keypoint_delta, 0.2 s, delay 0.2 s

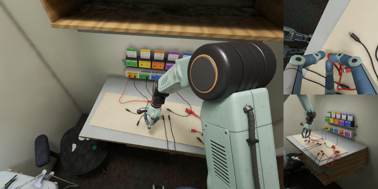R 47 650 317, -18 95 -26, 15 29 95, 10, tips 0 -23 147, 8 1 143, -8 1 143. Base. Head 8 50. Camera 1555, 0 77 64, 100 0 0

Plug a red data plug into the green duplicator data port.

R484501504538502495524497477t500500500i491499495m509499495 B500500500
